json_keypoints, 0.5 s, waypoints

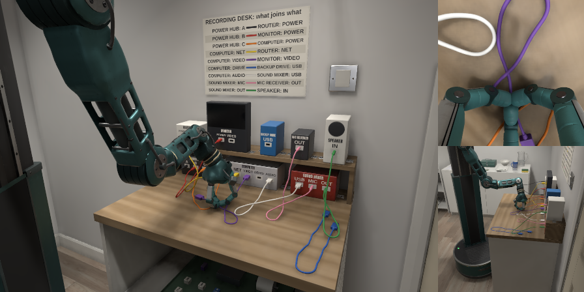R 321 363 1, 0 0 -100, -100 9 0, 0, tips 0 -7 137, 7 4 138, -7 4 134. Base. Camera 261 -478 430, 8 96 -26, 100 -8 -2
{"arm": {"points": [320.7, 363.2, 121.0, 330.5, 362.3, 1.0, 310.6, 364.2, 1.0], "thumb": [0.0, -7.4, 137.1], "index": [6.6, 3.8, 137.6], "middle": [-7.2, 4.1, 133.9]}, "base": [0.0, 0.0, 0.000]}

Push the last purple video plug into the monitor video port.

{"arm": {"points": [320.0, 300.1, 119.2, 330.2, 296.7, -0.8, 308.9, 302.0, -0.8], "thumb": [0.0, 7.2, 125.5], "index": [-12.2, -7.1, 119.9], "middle": [5.5, -3.7, 122.5]}}
